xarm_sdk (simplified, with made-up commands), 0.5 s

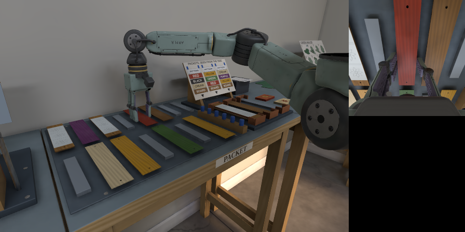R 758 144 16, 0 0 -100, 1 -100 0, 45. Base. Camera 151 440 260, 75 -55 -36, -59 -80 -1
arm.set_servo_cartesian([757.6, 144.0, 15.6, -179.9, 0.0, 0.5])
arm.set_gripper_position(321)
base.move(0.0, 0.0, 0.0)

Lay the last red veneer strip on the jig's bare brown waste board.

arm.set_servo_cartesian([744.9, 128.7, 42.4, -179.9, 0.0, 0.5])
arm.set_gripper_position(277)
base.move(-0.1, 0.2, 0.0)
